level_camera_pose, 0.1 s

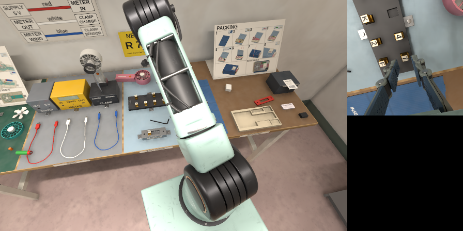R -58 687 642, 0 100 1, -17 -1 98, 30. Base. Camera 755, 0 83 56, 100 0 0
R486672410500600501483499598030 B500500500

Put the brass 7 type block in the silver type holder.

R486673410
